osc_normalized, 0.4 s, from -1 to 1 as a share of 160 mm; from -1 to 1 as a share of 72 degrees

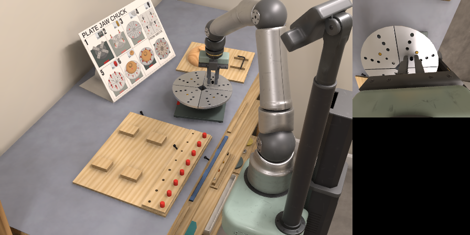R 374 -338 101, 0 0 -100, -96 -29 0, 16. Base. Camera -130 1112 1205, 32 -70 -65, -91 -42 0

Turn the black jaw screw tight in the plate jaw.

[-0.002, 0.000, 0.002, -0.001, 0.001, 0.005, 0.99, 0.000, 0.000, 0.000]
